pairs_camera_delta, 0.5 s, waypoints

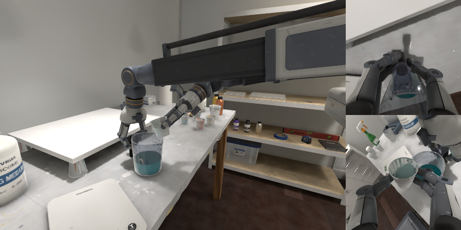R -30 34 558, -69 64 -33, -27 20 94, 38, tips 0 -27 146, 12 30 146, -12 27 146. L -147 102 657, -12 91 40, 77 -17 62, 8, tips 0 13 145, 12 -13 146, -12 -13 146. Camera 353, 1 -96 -28

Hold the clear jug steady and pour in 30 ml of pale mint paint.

R: position x=+0 y=+0 z=+0 grip=-15 thumb thumb_x=+0 thumb_y=+8 thumb_z=-2 index index_x=+0 index_y=-7 index_z=-1 middle middle_x=+0 middle_y=-6 middle_z=-1 | L: position x=+0 y=+0 z=+0 grip=-8 thumb thumb_x=+0 thumb_y=-8 thumb_z=-3 index index_x=+0 index_y=+6 index_z=-2 middle middle_x=+0 middle_y=+6 middle_z=-2
